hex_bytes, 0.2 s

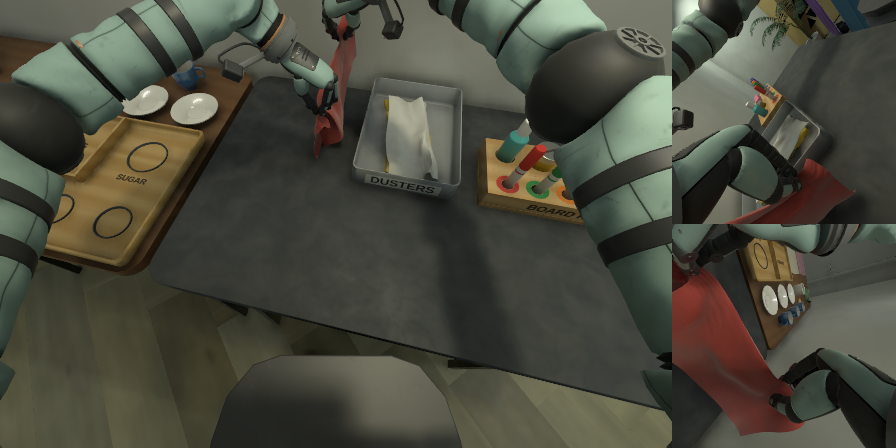R 15 289 573, 11 86 50, -97 0 22, 0, tips 14 37 102, 18 47 104, 3 49 104. L -27 339 419, 8 99 13, -97 5 23, 0, tips 12 -28 104, 14 -41 105, 3 -38 105. Base. Head 0 49. Camera 466, 0 88 47, 100 0 0

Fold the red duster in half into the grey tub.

7DF7EB8C57FF8267F8FFF8008008008008008008008008007C27EC8237E886C806FFF800800800800800800800800800800800800800800
